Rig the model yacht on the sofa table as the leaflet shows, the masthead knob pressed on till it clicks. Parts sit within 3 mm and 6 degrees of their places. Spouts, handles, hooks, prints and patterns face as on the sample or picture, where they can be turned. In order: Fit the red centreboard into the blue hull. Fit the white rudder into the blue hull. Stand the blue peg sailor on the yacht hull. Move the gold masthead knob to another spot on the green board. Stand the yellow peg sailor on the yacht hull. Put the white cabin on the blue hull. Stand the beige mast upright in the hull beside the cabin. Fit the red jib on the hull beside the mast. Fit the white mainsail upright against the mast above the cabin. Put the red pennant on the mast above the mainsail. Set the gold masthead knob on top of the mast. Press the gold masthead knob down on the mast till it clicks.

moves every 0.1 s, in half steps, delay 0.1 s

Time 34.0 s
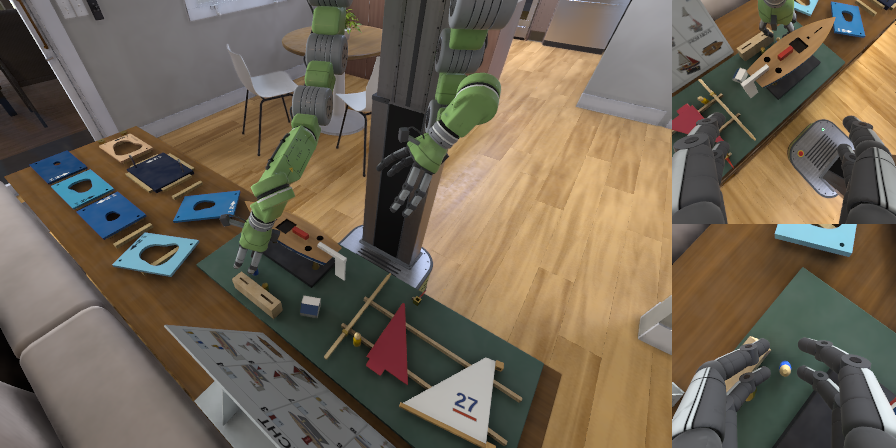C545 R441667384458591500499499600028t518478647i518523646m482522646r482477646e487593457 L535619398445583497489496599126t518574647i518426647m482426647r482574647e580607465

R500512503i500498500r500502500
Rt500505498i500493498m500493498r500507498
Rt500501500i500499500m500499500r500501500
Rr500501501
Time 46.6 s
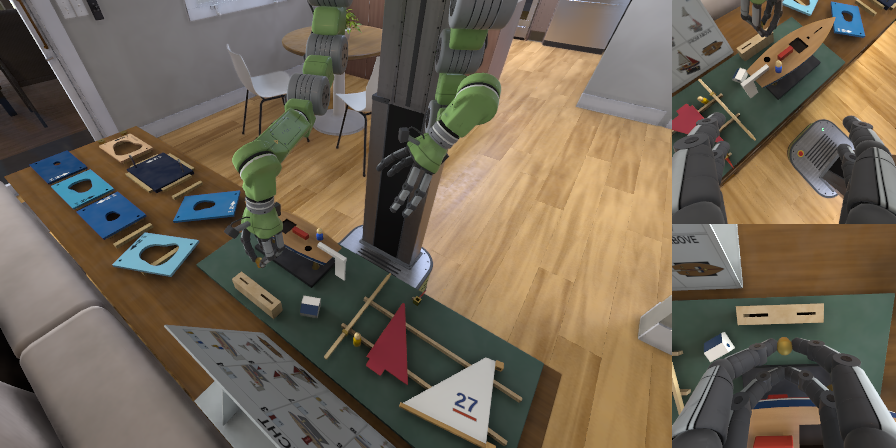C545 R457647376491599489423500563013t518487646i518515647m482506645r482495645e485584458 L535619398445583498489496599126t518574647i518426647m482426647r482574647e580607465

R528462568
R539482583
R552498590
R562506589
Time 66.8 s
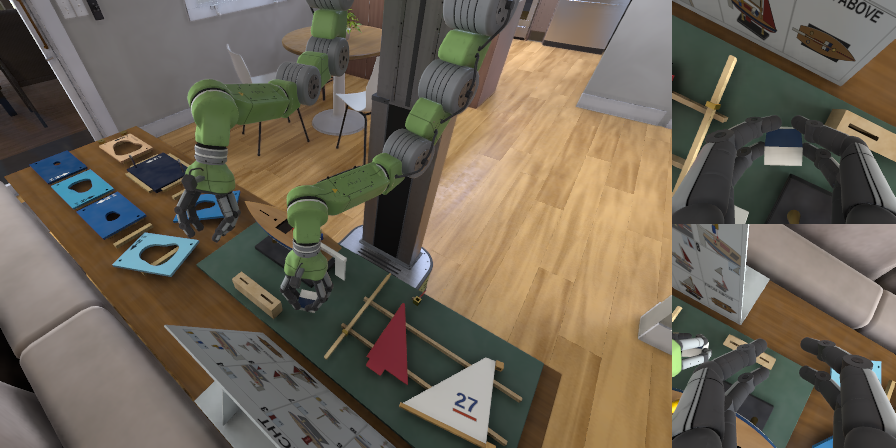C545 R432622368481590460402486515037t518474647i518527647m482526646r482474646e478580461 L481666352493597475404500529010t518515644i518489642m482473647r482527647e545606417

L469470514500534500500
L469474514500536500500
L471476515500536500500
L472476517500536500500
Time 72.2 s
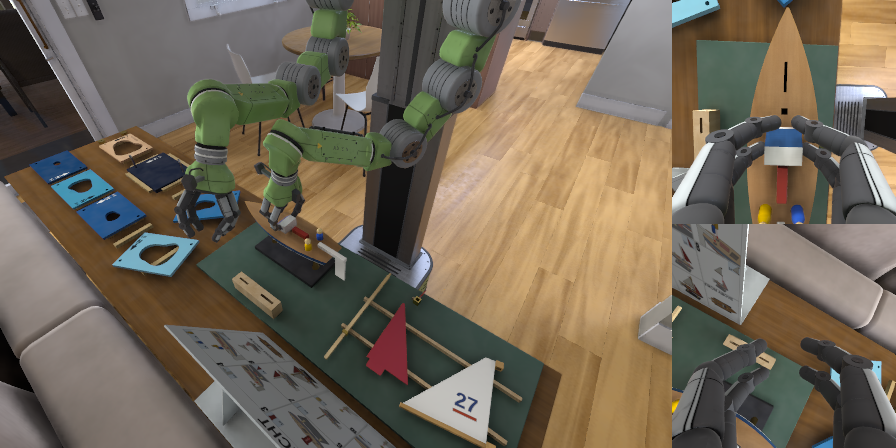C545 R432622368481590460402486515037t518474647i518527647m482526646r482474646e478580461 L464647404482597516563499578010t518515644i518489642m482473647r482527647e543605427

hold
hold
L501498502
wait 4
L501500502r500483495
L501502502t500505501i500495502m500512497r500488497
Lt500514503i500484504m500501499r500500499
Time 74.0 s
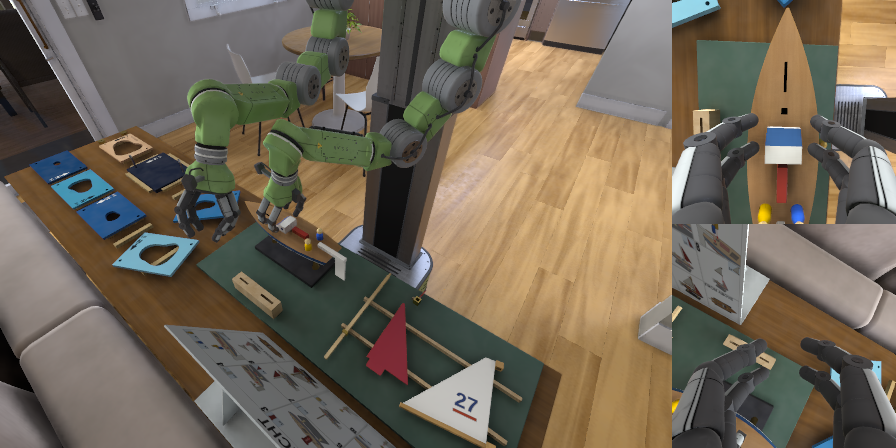C545 R432622368481590460402486515037t518474647i518527647m482526646r482474646e478580461 L464645404482597516562499578057t518537647i518463647m482463647r482537647e543604427

L501468502
L501474502
L501482502
L501490502
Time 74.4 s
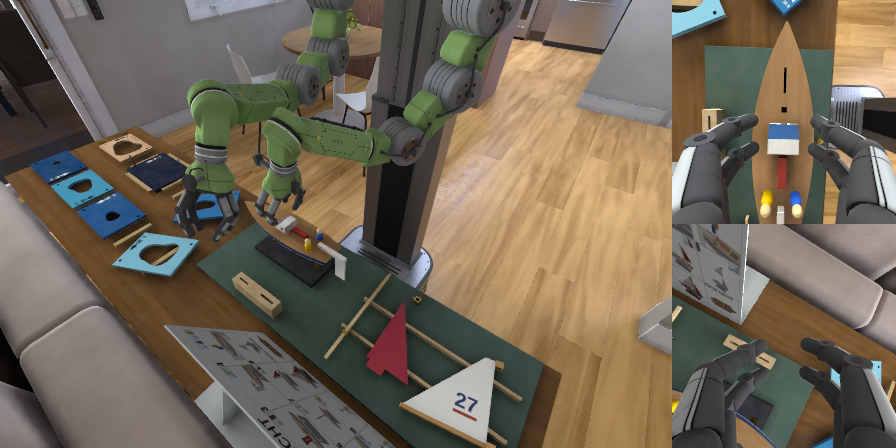C545 R432622368481590460402486515037t518474647i518527647m482526646r482474646e478580461 L464639404481597515562500578057t518537647i518463647m482463647r482537647e542603426

hold
hold
R502490496 L504498489500504500500t500494500i500506500m500506500r500494500
R499480487 L504496475497510500500t500489500i500511500m500511500r500489500
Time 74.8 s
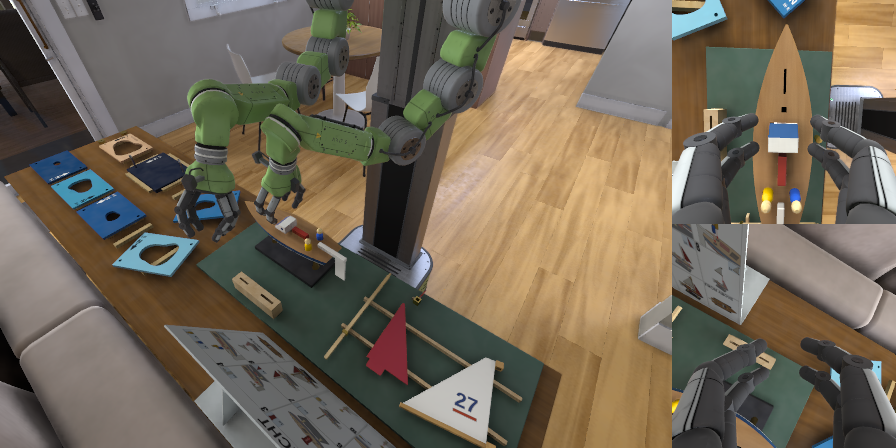C545 R432621367481590460402486515037t518474647i518527647m482526646r482474646e478580460 L465639404482597516563499577055t518536647i518464647m482464647r482536647e542602426

R496466477 L507496454497516500500t500488500i500512500m500512500r500488500
R493454468 L510496435496524501500t500496499i500505499m500506499r500495499
R494442460497500500500 L514496419494530500500t500498500i500501500m500502500r500499500
R493434456 L517496410493534498500t500498500i500502500m500502500r500498500
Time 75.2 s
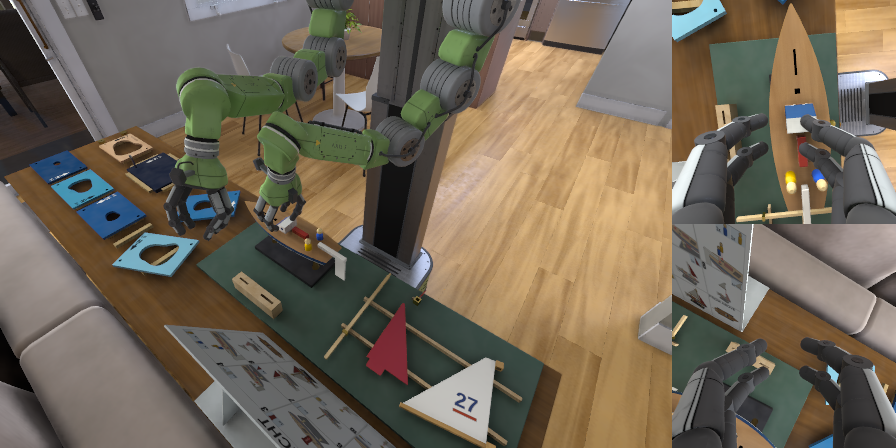C545 R431612360481590460402486515037t518474647i518527647m482526646r482474646e475573454 L466638390484597516575501566036t518526646i518474646m482474646r482527646e539600419

R493436458497502500500 L521496412492536499500t500493498i500508498m500508498r500492498
R492444464497502500500 L524498418493538501500t500499500i500501500m500501500r500499500
R496460474 L527502425492536499500i500500501m500500501r500500501
R498472486 L531506433492536499500i500498501m500498501
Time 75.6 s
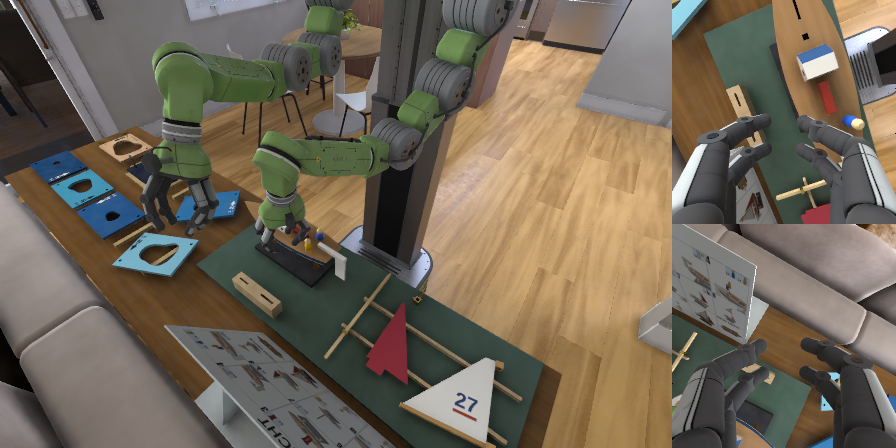C545 R429601352481589459402487517037t518474647i518527647m482526646r482474646e473564446 L471638372489598515590504543030t518523646i518477646m482477646r482524646e536596410

R500486494498500501500 L538514443492536499500
L541520450492536499500
L545524457492536499500
L546526462492538499500
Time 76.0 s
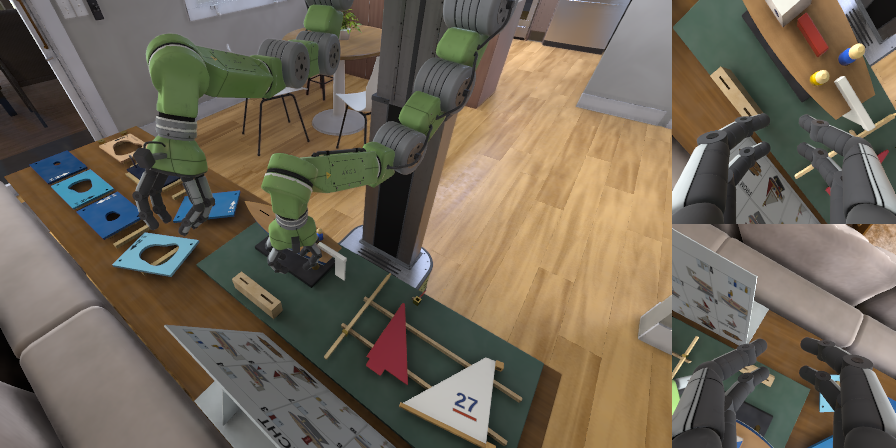C545 R429599351480589458402486517037t518474647i518527647m482526646r482474646e472563446 L479643360493599512598505517031t518524647i518476646m482476647r482524647e538596406

L547526466493538498500
L550524469493536498500
L551520473492536499500
L552516478492536499500
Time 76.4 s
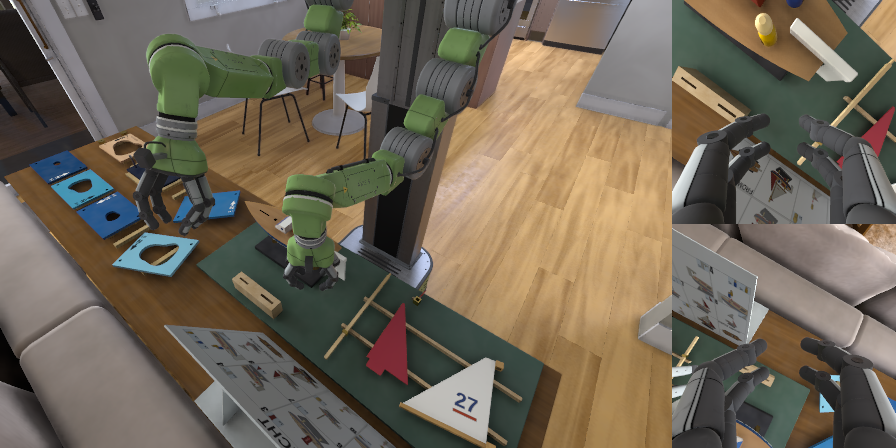C545 R429599351480589458402486517037t518474647i518527647m482526646r482474646e472563446 L490649353496600509599504489031t518524647i518476646m482476647r482524647e543599405

R501498504 L552510481493538498500
L555506484493538498500
L556502488494536500500
L556502491494536500500
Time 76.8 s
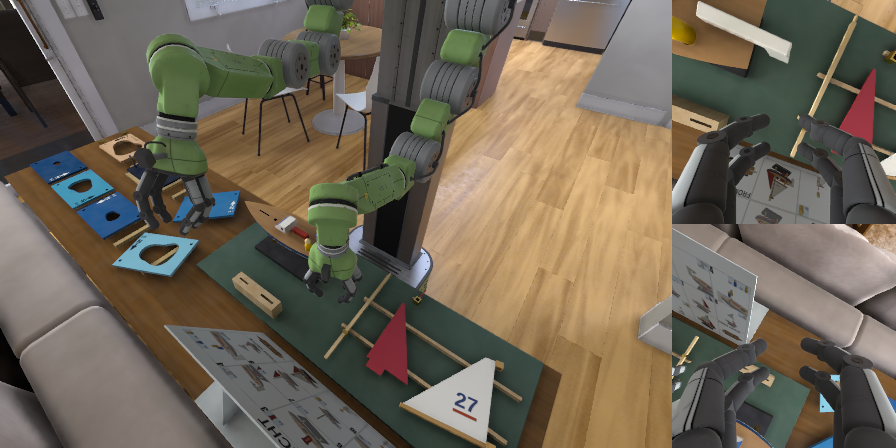C545 R429599351480589458402486517037t518474647i518527647m482526646r482474646e472563446 L502650349499600505592503462031t518524647i518476646m482476647r482524647e549602406

L553508493493534498500
L548520497493530498500
L537538499496522498500
L524552500497516500500
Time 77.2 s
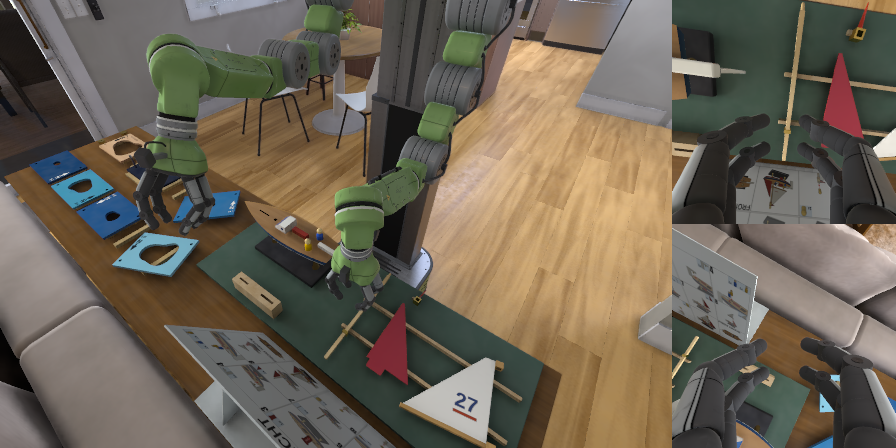C545 R429599351480589458402486517037t518474647i518527647m482526646r482474646e472563446 L512655347500600501582501442031t518524647i518476646m482476647r482524647e554606410

L514560501497508500500
L507558502
L501542502
L500526503
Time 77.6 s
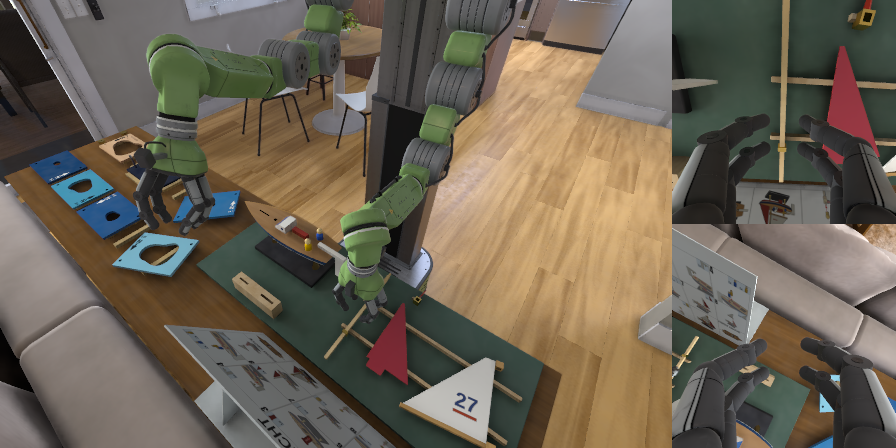C545 R429599351480589458402486517037t518474647i518527647m482526646r482474646e472563446 L514667347500600500580500439031t518524647i518476646m482476647r482524647e556608411

hold
hold
L500498503
hold
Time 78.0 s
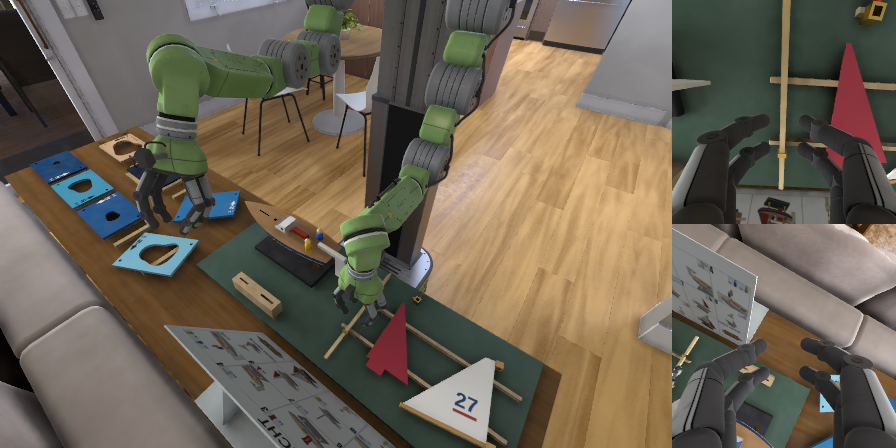C545 R429599351480589458402486517037t518474647i518527647m482526646r482474646e472563446 L514669347500600500580500440031t518524647i518476646m482476647r482524647e556609412

L501500502t500497500i500503500m500503500r500496500
L500508503500502500500t500495500i500505500m500505500r500494500
L501518504t500495500m500505500r500494500
L501524504t500495500i500505500m500505500r500495500
L500526503t500498499i500503499m500503499r500496498
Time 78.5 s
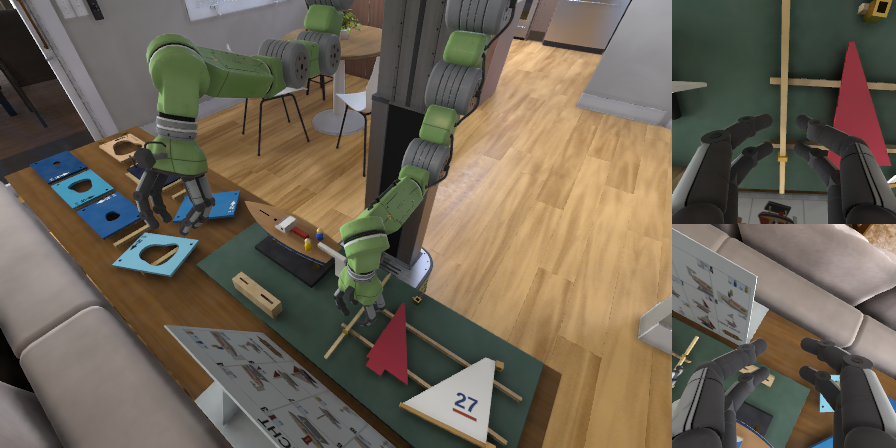C545 R429599351480589458402486517037t518474647i518527647m482526646r482474646e472563446 L514672347500600500579500439022t518519647i518481646m482481647r482519647e556609412

L500520503t500494498i500508497m500509497r500491497
L500512503t500499500i500501500m500501500r500498500
Lt500497500i500505499m500505499r500495499
Lt500502501i500498501m500497501r500503501
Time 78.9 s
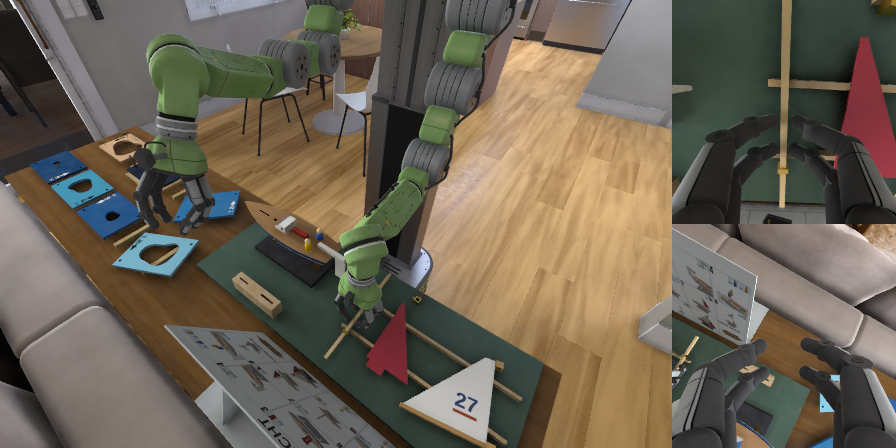C545 R429599351480589458402486517037t518474647i518527647m482526646r482474646e472563446 L514676347500600500579500439013t518515646i518485645m482486645r482513646e556609412

Li500498501m500498501r500503501
hold
Lt500498501i500501501m500501501r500499501
L501500502t500496500i500504500m500504500r500496500
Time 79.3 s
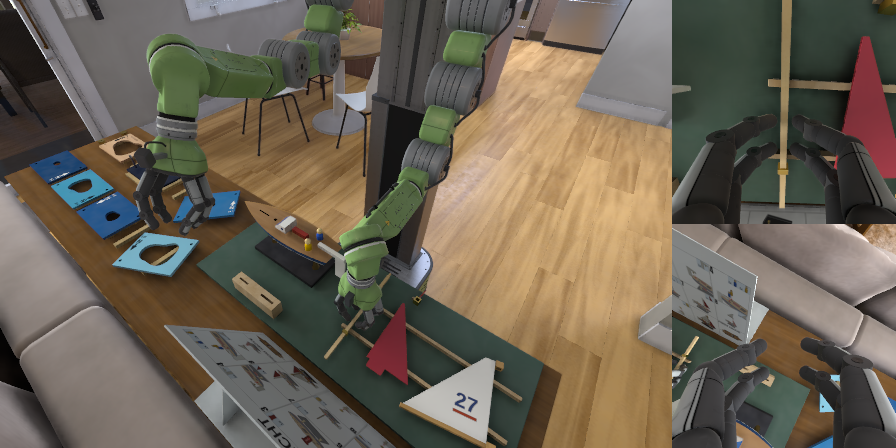C545 R429599351480589458402486517037t518474647i518527647m482526646r482474646e472563446 L514676347500600500579500439015t518516647i518484646m482485647r482515647e556609412

L501502502t500495500m500505500r500495500
Lt500495500i500505500m500505500r500495500
Lt500495500i500504500m500505500r500495500
Lt500497500i500504500m500501500r500499500
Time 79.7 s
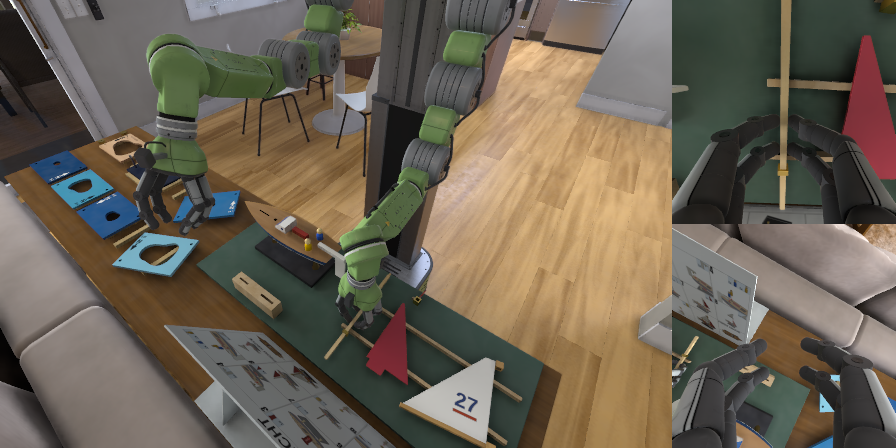C545 R429599351480589458402486517037t518474647i518527647m482526646r482474646e472563446 L514676347500600500579500439005t518510647i518489647m482489647r482510647e556609412

L500500503t500488494i500517492m500518491r500482491
Lt500476485i500534478m500535477r500465477
Lt500468477i500544465m500545464r500455464
Li500543466m500544466r500457466
Lt500470479m500543466
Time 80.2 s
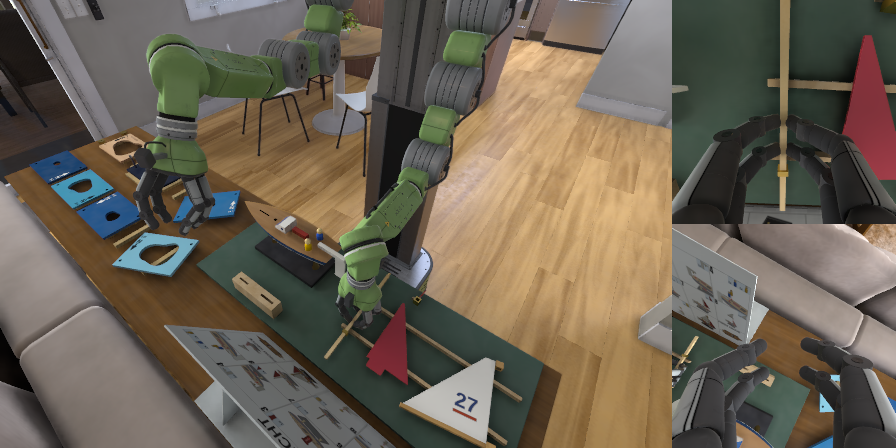C545 R429599351480589458402486517037t518474647i518527647m482526646r482474646e472563446 L513676347500600500579500439001t518507645i518490646m482491646r482508646e556609412

hold
hold
L501490502
L501480502
L498464501
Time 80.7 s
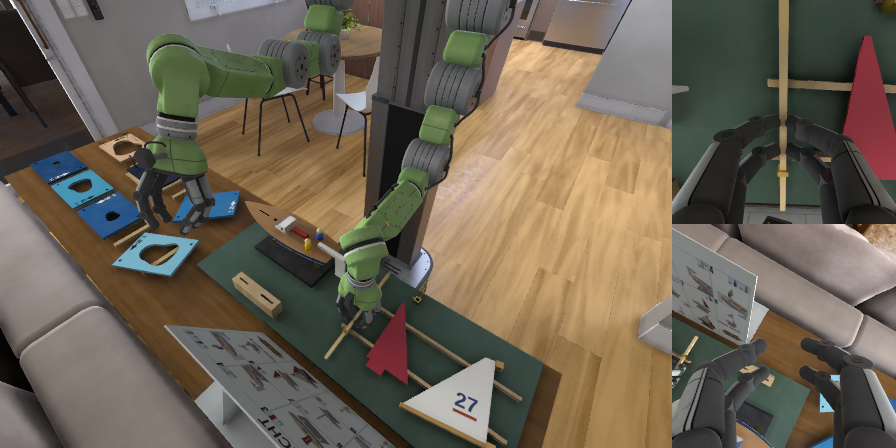C545 R429599351480589458402486517037t518474647i518527647m482526646r482474646e472563446 L514675347500600500579500439001t518507645i518490646m482491646r482508645e556609412

L498450501
L495434504501498502500
L488424505503496503500
L471422507508492506500
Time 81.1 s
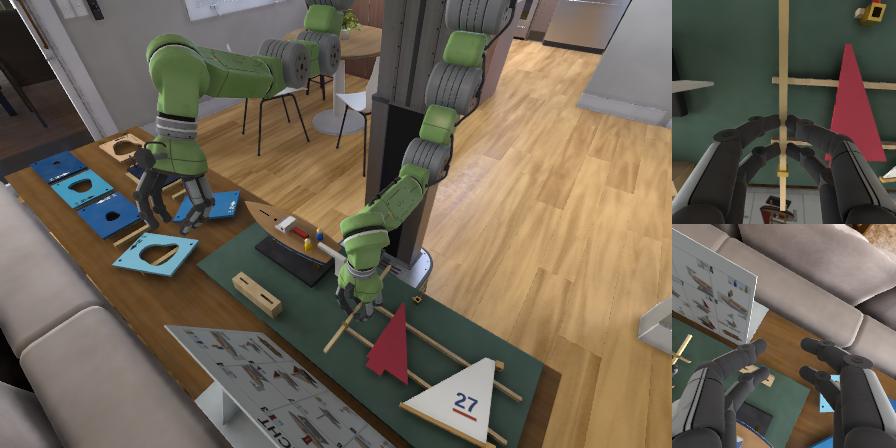C545 R429599351480589458402486517037t518474647i518527647m482526646r482474646e472563446 L513664348499600500580501440001t518507645i518490646m482491646r482508645e556608412

L454428511512488511500
L437436516516484515500e474478470
L424442519520482520500e472476468
L421448522523480520500e472472468
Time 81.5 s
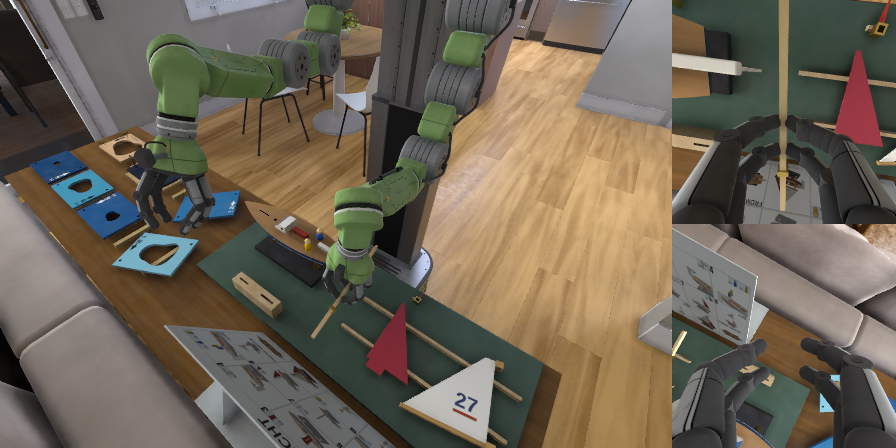C545 R429599351480589458402486517037t518474647i518527647m482526646r482474646e472563445 L501649350489599508585514448001t518507645i518490646m482491646r482508645e551603406

L422450523524478521500e475472474
L429456525526476520500e477476477
L434458528526478517500e480478480
L439462530527480516500e484482485
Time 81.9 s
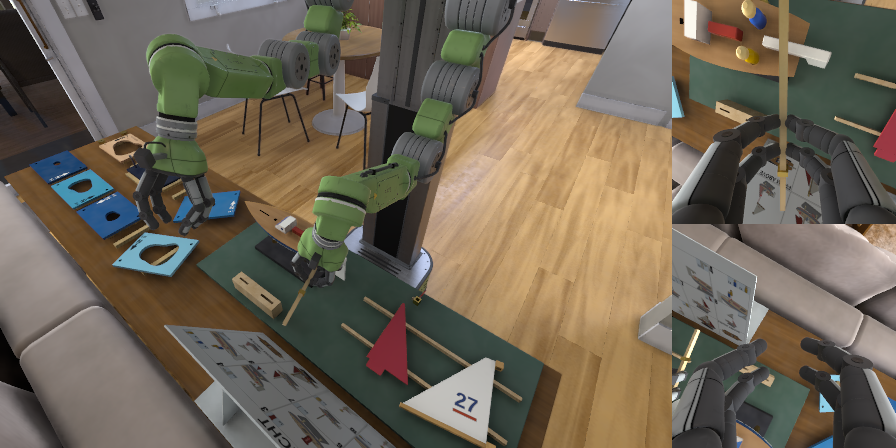C545 R429599351480589458402486517037t518474647i518527647m482526646r482474646e472563446 L485639355473594522588533467001t518507645i518490646m482491646r482508645e546598401

L446466532527478516500e488488489
L455472537529478515500e496496495
L462478542529480515500
L469484546530480513500
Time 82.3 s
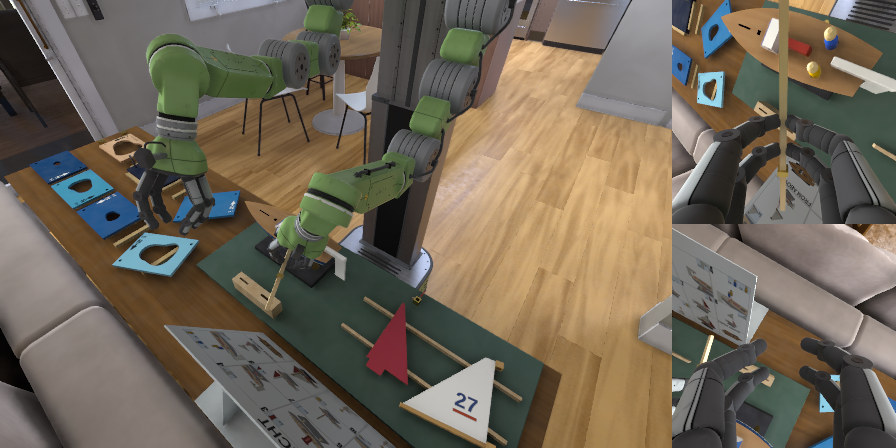C545 R429599351480589458402486517037t518474647i518527647m482526646r482474646e472563446 L473633363459584536588547490001t518507645i518490646m482491646r482508645e545597401

L477488550532480512500
L481492551531482510500
L483494550532484509500
L484494551532484509500t500471480i500543465r500458467
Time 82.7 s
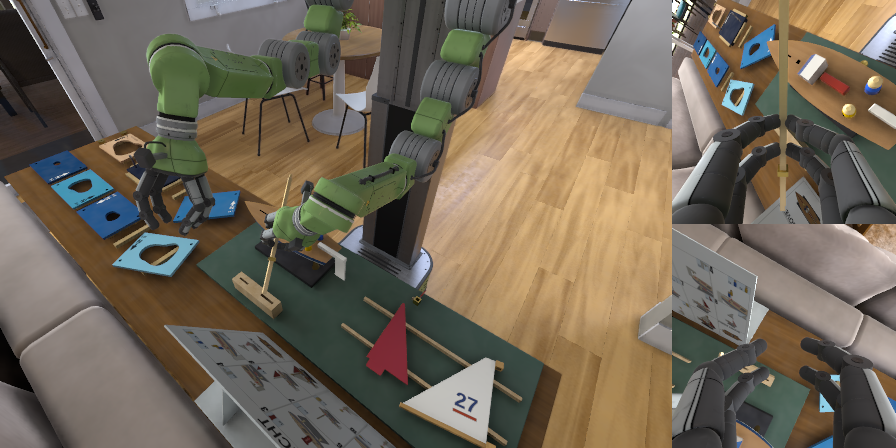C545 R429599351480589458402486517037t518474647i518527647m482526646r482474646e472563446 L467630373447571546583554513001t518507645i518490646m482491646r482508645e547601405

L487494552534484508500
L490494552535484506500
L490494549535486506500
L492490545534486505500
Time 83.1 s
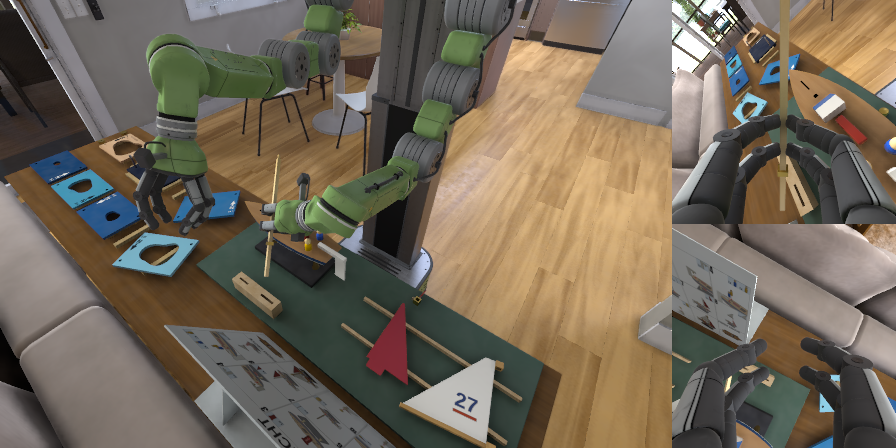C545 R429599351480589458402486517037t518474647i518527647m482526646r482474646e472563446 L464629384437555555578551537001t518507645i518491645m482491646r482508645e551605410

L492486542535486504500
L492484539535488504500
L492482536535490504500
L494480532535490504500
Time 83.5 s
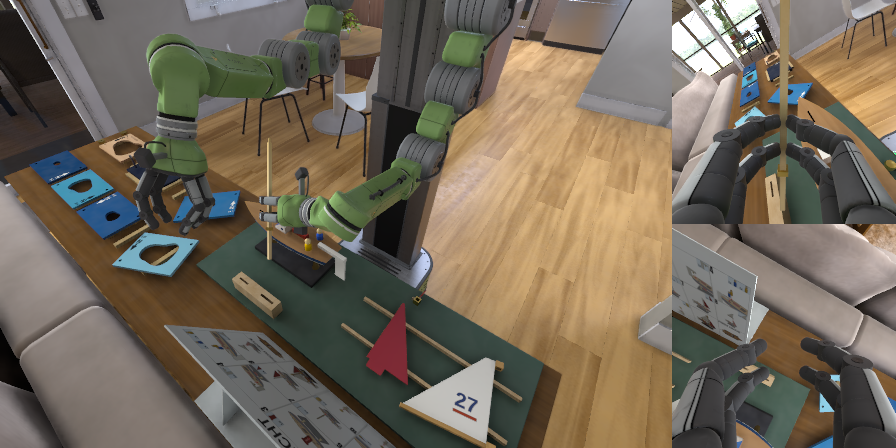C545 R429599351480589458402486517037t518474647i518527647m482526646r482474646e472563446 L462625393431538561572541556001t518507645i518491645m482491646r482508645e554608415

L494480532537490502500
L497480532537492502500
L499480533537492502500
L502480533537494502500
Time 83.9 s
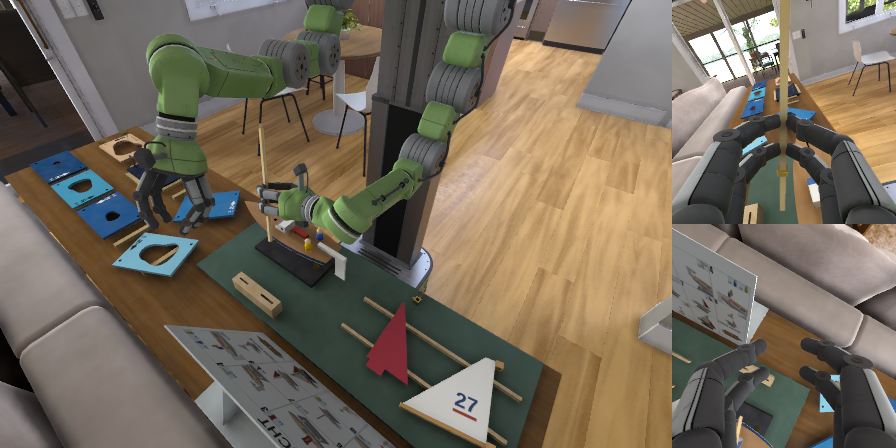C545 R429599351480589458402486517037t518474647i518527647m482526646r482474646e472563446 L460621399426520564567525570001t518507645i518491645m482491646r482508645e557610419

L504482531537494499500
L504488529533496501500
L503494524528496502500
L502504517520496501500
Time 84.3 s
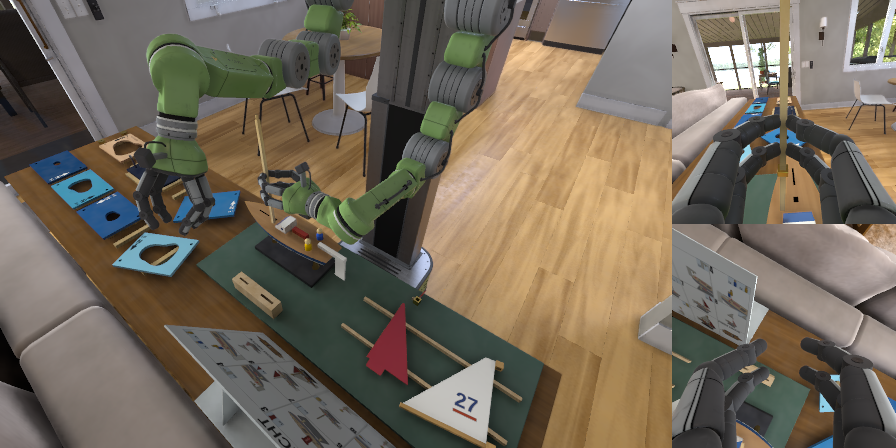C545 R429599351480589458402486517037t518474647i518527647m482526646r482474646e472563446 L461617406423504564564506577001t518507645i518491645m482491646r482508645e560612424

L502510511513498499500
L501514507506500500500
L501512504
L500506503
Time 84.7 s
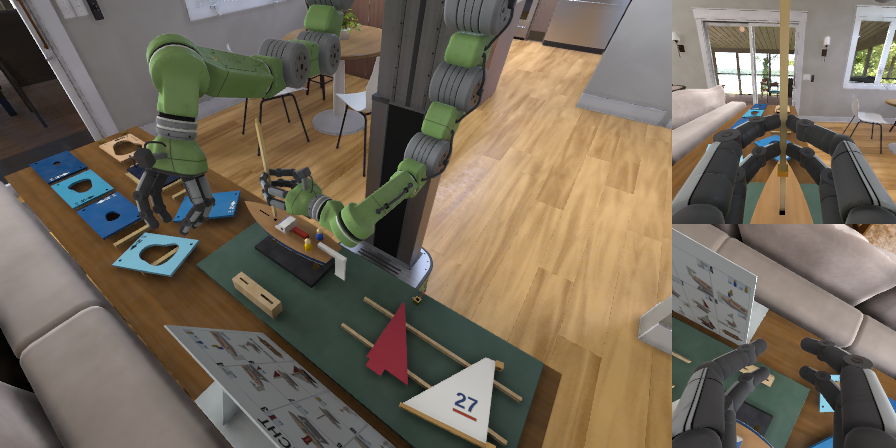C545 R429599351480589458402486517037t518474647i518527647m482526646r482474646e472563445 L461619407422498563563500578001t518507645i518491645m482491646r482508645e561613425

L501502502500500500500
hold
hold
hold
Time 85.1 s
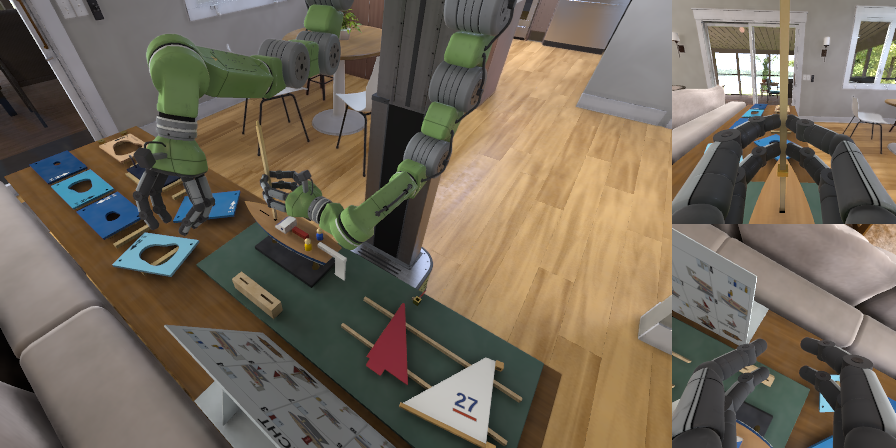C545 R429599351480589458402486517037t518474647i518527647m482526646r482474646e472563446 L461620407422498563563500578001t518507645i518491645m482491646r482508645e561613425

L501500504
L500502506498500501500
L500504506
L500506503
L500508503498500501500
L500508503
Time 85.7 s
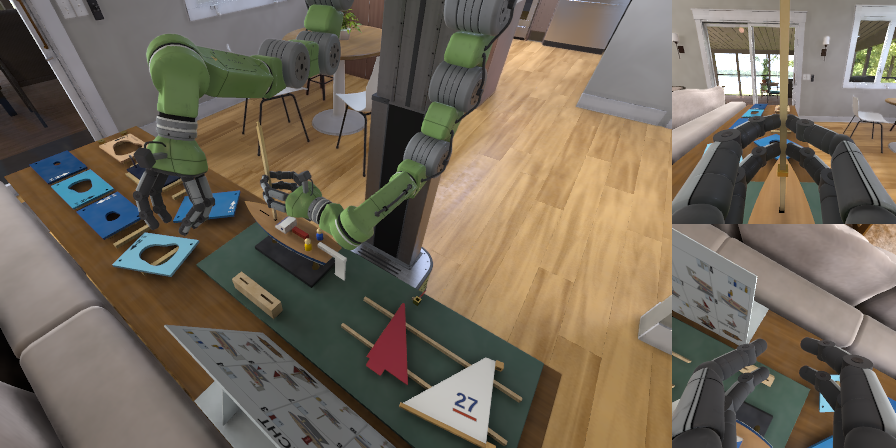C545 R429599351480589458402486517037t518474647i518527647m482526646r482474646e472563446 L460621408422498563563501578001t518507645i518491645m482491646r482508645e561613425

L500508503
L501510502
L503514503
L501516504
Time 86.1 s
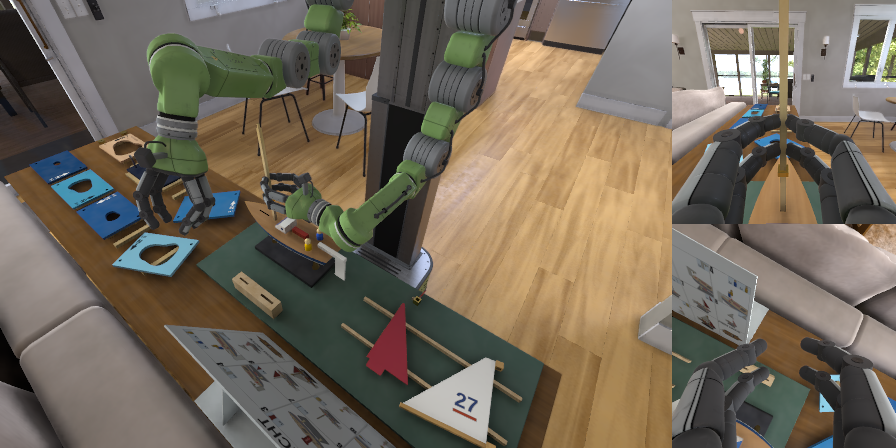C545 R429599351480589458402486517037t518474647i518527647m482526646r482474646e472563445 L460623408422498563563502578001t519507645i518491645m482491645r482508645e560613425

L500516503
L500516503
L500518503
L501518504
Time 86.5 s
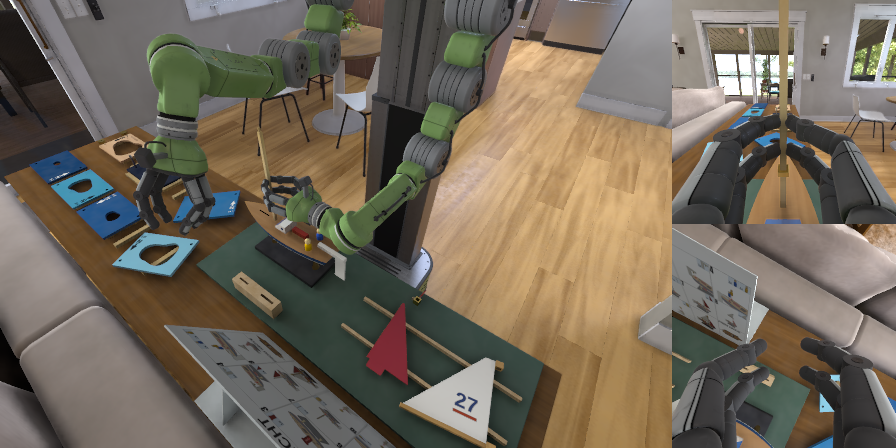C545 R429599351480589458402486517037t518474647i518527647m482526646r482474646e472563445 L460625408422498563563501578001t519507645i518491645m482491645r482508645e560613425

L503516503
L503514503
L500516503
L500516503
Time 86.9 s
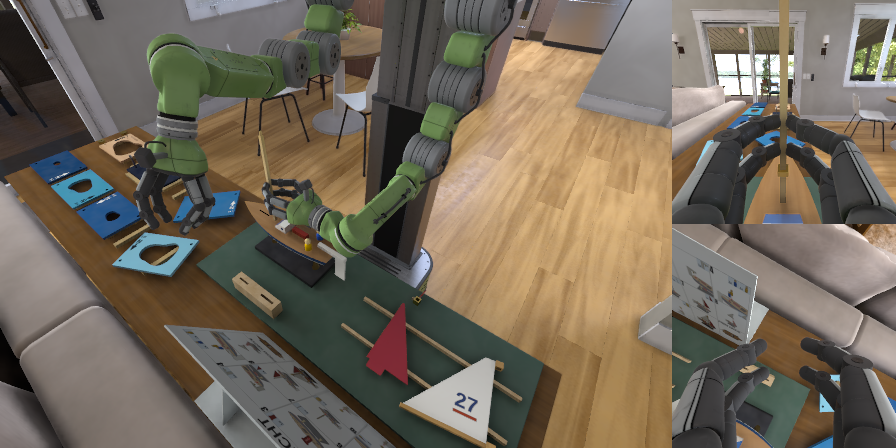C545 R429599351480589458402486517037t518474647i518527647m482526646r482474646e472563445 L460627408422498563563502578001t519507645i518491645m482491645r482508645e560613424

L501516504
L501516504t500471481i500544464m500543467r500458468
L501516504
hold
